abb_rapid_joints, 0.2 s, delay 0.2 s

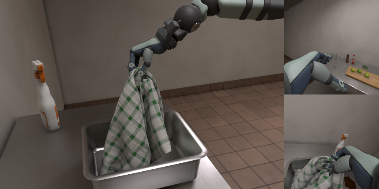R joints 128 13 -77 64 -40 -15 88, 537 -657 1180, 51 -3 -86, 5 -100 6, 0, tips 13 30 105, 19 43 106, 3 43 106, -11 39 102. L joints 146 57 42 126 5 17 -3, 526 98 1211, 30 -84 -45, -94 -17 -30, 81, tips 13 10 103, 18 -89 104, 3 -89 105, -11 -90 102. Torso joints 745. Camera 1036 -329 1414, -76 -48 -43, -51 86 -4
T_ROB_R: MoveAbsJ [127.5,13.3,-77.4,64.2,-40.5,-14.6,88.4], vmax, fine, tool0;
T_ROB_R: g_MoveTo 0.2;
T_ROB_R: Set_thumb [13.5,30.3,105.3];
T_ROB_R: Set_index [18.8,43.3,105.8];
T_ROB_R: Set_middle [3.4,42.9,106.0];
T_ROB_R: Set_ring [-11.0,39.3,102.1];
T_ROB_L: MoveAbsJ [145.8,57.2,42.0,125.5,5.2,17.1,-3.1], vmax, fine, tool0;
T_ROB_L: g_MoveTo 80.6;
T_ROB_L: Set_thumb [12.6,10.3,103.3];
T_ROB_L: Set_index [17.8,-89.0,104.3];
T_ROB_L: Set_middle [3.3,-89.5,105.3];
T_ROB_L: Set_ring [-10.6,-90.1,102.1];
Set_torso [744.5];

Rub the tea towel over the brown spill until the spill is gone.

T_ROB_R: MoveAbsJ [136.7,19.1,-76.7,49.0,-42.8,-30.6,89.3], vmax, fine, tool0;
T_ROB_R: g_MoveTo 0.0;
T_ROB_R: Set_thumb [16.8,65.3,85.8];
T_ROB_R: Set_index [14.9,22.4,94.6];
T_ROB_R: Set_middle [4.5,31.8,99.5];
T_ROB_R: Set_ring [-10.7,38.9,102.3];
T_ROB_L: MoveAbsJ [145.8,57.1,42.0,125.4,5.2,17.0,-3.1], vmax, fine, tool0;
